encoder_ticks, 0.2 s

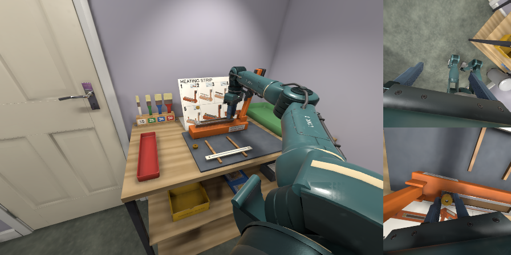R joints 120 70 -115 49 -85 99 -24, 425 -645 102, 0 0 -100, -3 100 0, 31. L joints -6 125 36 119 -46 94 -136, 309 279 220, 0 0 -100, 0 -100 0, 110. Torso joints 250. Base. Head -42 29. Camera 96 -61 383, 65 -58 -49, -67 -74 0
3419,2846,738,2611,1084,3179,1771,31,1983,3473,2462,3398,1529,3122,500,110,250,0,0,2048,1568,2383

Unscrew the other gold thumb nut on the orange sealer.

3412,2848,751,2613,1078,3181,2108,31,1983,3473,2462,3398,1528,3122,500,110,250,0,0,2048,1569,2383
